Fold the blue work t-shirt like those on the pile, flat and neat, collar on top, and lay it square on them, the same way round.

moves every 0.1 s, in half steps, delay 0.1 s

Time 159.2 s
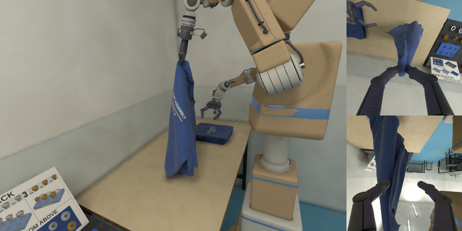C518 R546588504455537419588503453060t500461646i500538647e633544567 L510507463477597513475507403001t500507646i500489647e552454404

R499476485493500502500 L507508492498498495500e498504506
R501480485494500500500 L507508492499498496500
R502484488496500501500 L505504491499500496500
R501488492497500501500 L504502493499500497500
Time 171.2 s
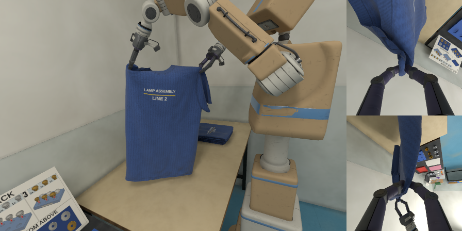C518 R534519488430564467543500410000t500496647i500512647e606489557 L452506456448581528498532405001t500507646i500489647e528466400

R499462485503504497500e507452473 L480498491503496503500e490512509
R499466485501504498500e502464475 L485496495503496503500
R500470487501504498500 L489496494503498503500
R502474488501504498500 L491496495502498505500
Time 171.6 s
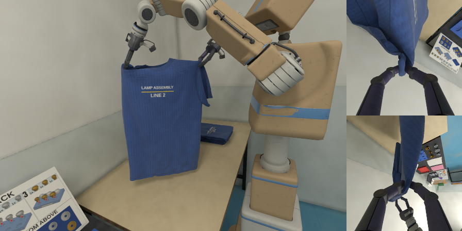C518 R533512485431566470539500408000t500496647i500512647e607478550 L448505456446579529500535406001t500507646i500489647e526468400

R503478491501504498500e503480484 L491496495503498503500
R503484492e508482488 L496498494
R502490494e506488494 L499498496
R503492497
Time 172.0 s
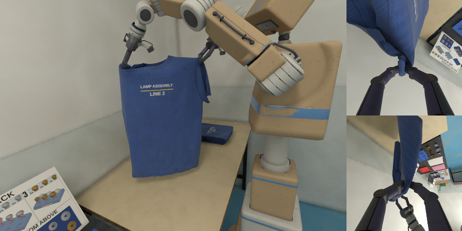C518 R532508483431567472537500407000t500496647i500512647e608473547 L445505455445578530500536407001t500507646i500489647e525469400

hold
hold
hold
hold
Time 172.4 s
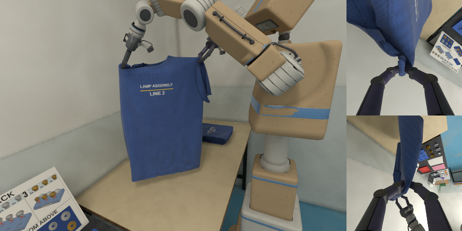C518 R532508483431567472537500407000t500496647i500512647e609472546 L445505455445578530500536407001t500507646i500489647e525469400

hold
hold
hold
hold
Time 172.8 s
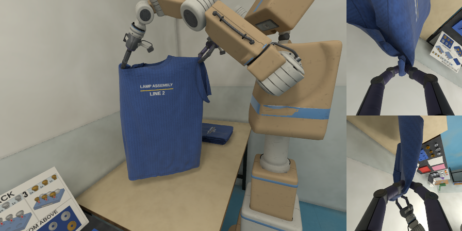C518 R532508483431567472537500407000t500496647i500512647e609472546 L445505455445578530500536407001t500507646i500489647e525468400

hold
hold
hold
hold
